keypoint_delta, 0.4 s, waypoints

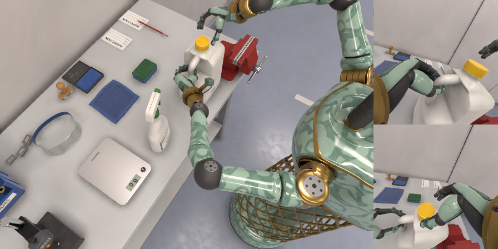R 52 667 644, -43 87 -25, -50 0 86, 64, tips 13 1 105, 18 77 105, 3 78 106. L 1 766 579, 36 37 85, 92 0 -39, 18, tips 13 -24 104, 18 -54 105, 4 -56 106. Camera 969, -2 90 44, 100 2 0

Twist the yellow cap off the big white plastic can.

R510500457433500564533500578t500500500m500500500 L500500501487499505514499493t501484495i499511496m500505498
